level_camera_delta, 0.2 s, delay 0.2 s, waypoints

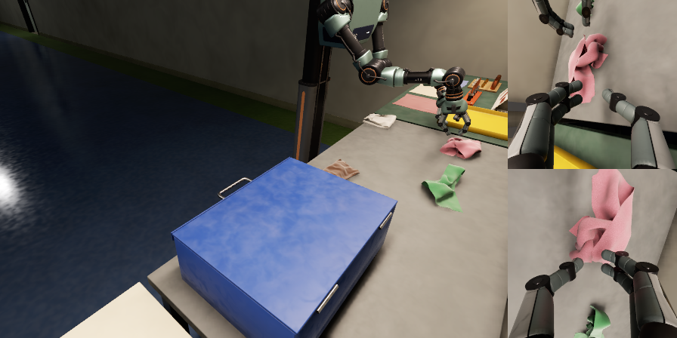R 859 544 1160, 29 95 -11, 80 -31 -51, 25, tips 0 -22 145, 12 21 146, -12 21 147. L 936 556 1319, -6 55 -83, -56 67 49, 28, tips 0 23 146, 12 -22 147, -12 -22 147. Base. Camera 1458, 0 54 84, 100 0 0

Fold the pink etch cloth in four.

R507514496503495507501t500500500i500500500m500500500 L501501499500500501501t500501500i500500500m500500500 B499500500
